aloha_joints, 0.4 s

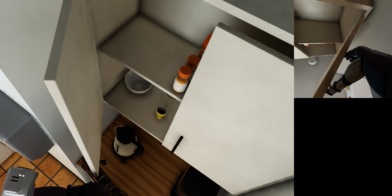R joints -9 23 -27 121 33 74 141, 289 -179 1366, -40 -17 90, 92 -9 39, 81, tips 12 -10 103, 17 89 104, 3 90 105, -11 90 103, -22 85 87. Torso joints 927. Camera -51 -267 2359, 49 -17 -86, -17 -98 9
[-0.150, 0.393, -0.470, 2.109, 0.581, 1.289, 2.467, 1.00, 0.012, -0.010, 0.103, 0.017, 0.089, 0.104, 0.003, 0.090, 0.105, -0.011, 0.090, 0.103, -0.022, 0.085, 0.087, 0.927]

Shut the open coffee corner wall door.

[-0.188, 0.298, -0.297, 2.168, 0.737, 1.216, 2.511, 1.00, 0.012, -0.010, 0.103, 0.018, 0.089, 0.104, 0.003, 0.090, 0.105, -0.011, 0.090, 0.103, -0.023, 0.088, 0.086, 0.927]
